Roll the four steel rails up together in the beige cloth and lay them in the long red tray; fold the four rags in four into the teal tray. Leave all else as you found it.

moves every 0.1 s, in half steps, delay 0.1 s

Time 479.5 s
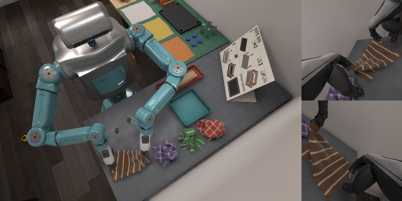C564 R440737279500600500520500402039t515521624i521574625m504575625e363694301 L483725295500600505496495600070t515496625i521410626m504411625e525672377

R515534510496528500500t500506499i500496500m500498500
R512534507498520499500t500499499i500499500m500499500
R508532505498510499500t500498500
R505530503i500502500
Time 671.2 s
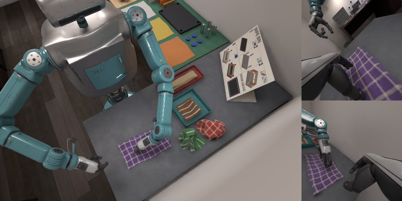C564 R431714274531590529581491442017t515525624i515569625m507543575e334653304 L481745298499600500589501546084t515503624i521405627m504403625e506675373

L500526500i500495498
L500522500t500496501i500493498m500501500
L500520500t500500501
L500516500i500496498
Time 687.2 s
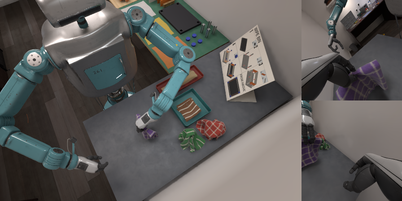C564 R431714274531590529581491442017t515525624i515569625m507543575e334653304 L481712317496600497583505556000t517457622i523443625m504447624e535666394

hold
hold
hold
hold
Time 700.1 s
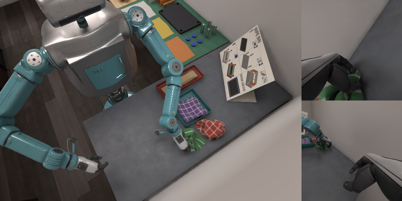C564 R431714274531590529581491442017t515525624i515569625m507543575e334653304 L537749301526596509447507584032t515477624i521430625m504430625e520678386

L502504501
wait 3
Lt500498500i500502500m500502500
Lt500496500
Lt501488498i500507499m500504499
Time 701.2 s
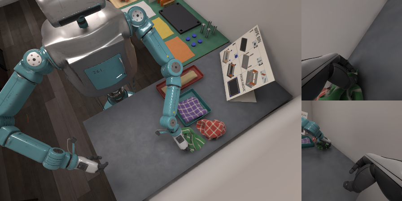C564 R431714274531590529581491442017t515525624i515569625m507543575e334653304 L537749301526596508447507584003t516457620i521442623m504438624e520678386

Lt501492497i499507498m500504499
Lt500494498
Lt501492498i500508498m500503500
Lt501490497i500510497m500503500
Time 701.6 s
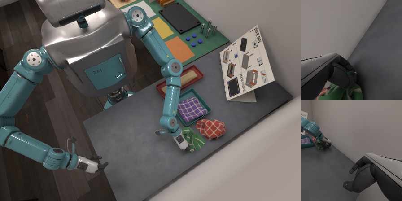C564 R431714274531590529581491442017t515525624i515569625m507543575e334653304 L537749301526596508447507584000t516457620i520442623m504442622e520678386

Lt501488495i500511496m500504499
Lt502486494i499513495m500505499
Li499514495
L500502500t502486494
Lt502485494i500515495m501504499
Lt502484493
Li499515494m501504498
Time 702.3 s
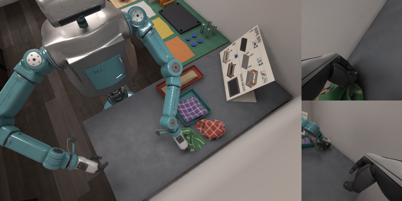C564 R431714274531590529581491442017t515525624i515569625m507543575e334653304 L537750301526596508447507584000t516456621i521443624m504446623e519678386

Lt501483492i498516494m500505498
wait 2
Lt502482492
Lt502481492i499516493
hold
R500500500501500498500 L500500500m500505498
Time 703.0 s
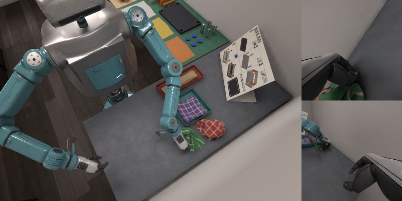C564 R431714274531590529581491442017t515525624i515569625m507543575e334653304 L537750301526596508447507584000t517457622i522443625m504447623e519678386

R500498500502500497500 L500490500499500502500
R502498501505500496500 L497480501498500503500i498517493
R503496502507502497500 L497472501498500503500t501481491e521486508
R503496502505502496500 L497472501498500503500e521484508
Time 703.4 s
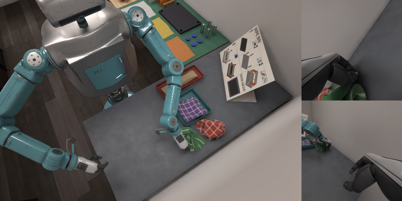C564 R432713274533589532580491441017t515525624i515569625m507543575e334654304 L537746301524597507447507584000t516456622i521443625m504448623e522677387

R503496499506500494500 L494470501497502505500m501504498
R502496501508500495500 L493466503497502505500
R504496505510502495500 L492458505496504510500
R505494503513502491500 L490450505497508512500
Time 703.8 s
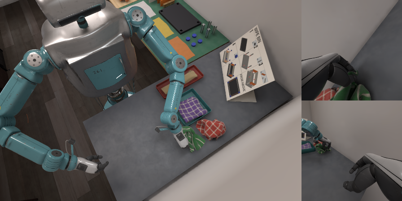C564 R432712275536586536580491440017t515525624i515569625m507543575e334654304 L535740301521598505447507585000t516456622i520443625m504448623e525675389

R507492504515502491500 L487442506495510516500
R506492506516502489500 L483436508494510517500
R506490506516504489500 L485434509494512517500
R506490509516504489500 L485434509494512517500e532470527
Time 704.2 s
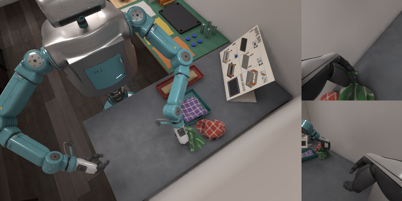C564 R434710276543578544578492438017t515525624i515569625m507543575e334656305 L532727303510600500453505588000t516456622i520443625m504448623e532671395

R507492507516502489500 L483436508493512519500e529470525
R506494506516502489500 L480436509494512517500e523472524
R506492506516504489500 L478436510495512516500
R505492508515504491500 L472434511495510516500
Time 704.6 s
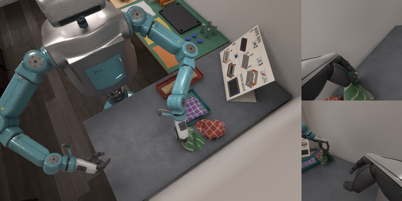C564 R435708278550569552576494435017t515525624i515569625m507543575e334659306 L527713305497600494461504592000t516456622i520443625m504448623e538665400

R506494509515502491500 L463436510496510514500
R506494509514502490500 L459434510497510512500
R505494508514504490500 L457434508498510511500
R505494508514504490500 L459434510498510511500
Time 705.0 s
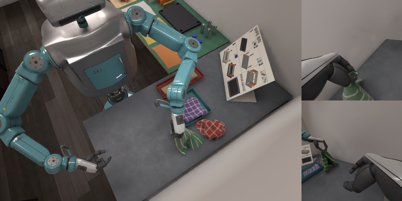C564 R437706280557558558574495433017t515525624i515569625m507543575e334662307 L518697307486599492468503595000t516456622i520443625m504448623e541659403

R506494509514504490500 L456436510498512511500
R506494509514504490500 L456436510498512511500
R505494508514504490500 L456434510498510511500e506474494
R504494509514504490500 L457434508498510511500e505472492
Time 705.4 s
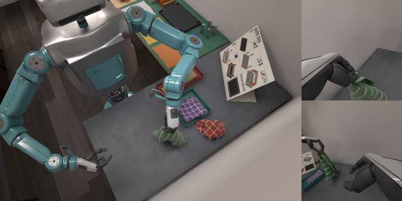C564 R438704282562548562572497430017t515525624i515569625m507543575e334664308 L509685309479597491475503597000t516456622i520443625m504448623e542656403

R504494509513504491500 L459436510497510512500
R506494509511502490500 L459436510497510512500
R506496509511502490500e503524511 L461436509498510511500
R506498506511504490500e500526514 L465438507499508509500
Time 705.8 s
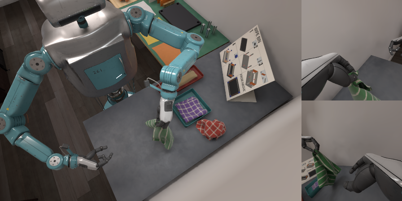C564 R440702284567537564570498428017t515525624i515569625m507543575e334668310 L499669311470595491483503598000t516456622i520443625m504448623e543650400

R506498506511504490500e501522513 L468440506499508509500
R506496506511504490500e501522513 L468440506499508509500
R506496509511504490500e501522513 L468440506498508511500
R505498508508504491500e501522513 L470440507498508511500
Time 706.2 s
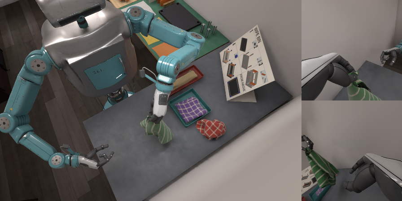C564 R441702285571527565567499426017t515525624i515569625m507543575e334673313 L492656313463592492488503599000t516456622i520443625m504448623e542645396

R506498506508504491500e503522514 L470440507499508509500
R507498507511504490500e505522515 L470440507499508509500
R506498509511504490500e505522515 L470440507501508510500
R505498508510502492500e504522517 L471442505499508509500
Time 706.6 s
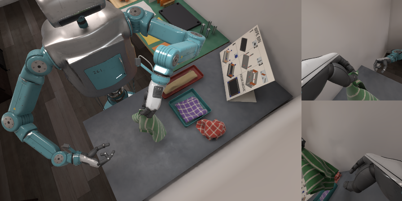C564 R442701286574518564565499424017t515525624i515569625m507543575e335676315 L486644314457590494493503600000t516456622i520443625m504448623e541641394

R502498504506502494500 L482464503499506506500
L493486500
hold
hold
